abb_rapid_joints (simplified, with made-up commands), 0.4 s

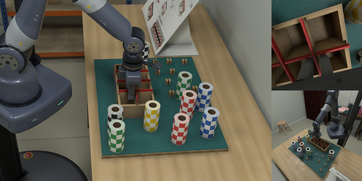R joints -36 32 100 0 47 -8, 379 237 933, 0 0 -100, 70 -72 0, 16. Torso joints 528. Base. Camera 1031 -662 1861, -44 63 -63, 79 61 6
MoveAbsJ [-36.5,32.4,100.3,0.2,47.2,-7.9], v10, fine, tool0;
g_MoveTo 16.1;
Set_torso [528.0];
Set_base [0.0,0.0,0.0];

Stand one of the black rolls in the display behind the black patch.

MoveAbsJ [-35.5,27.2,99.3,0.1,52.9,-5.8], v150, fine, tool0;
g_MoveTo 64.8;
Set_base [0.0,0.1,0.0];
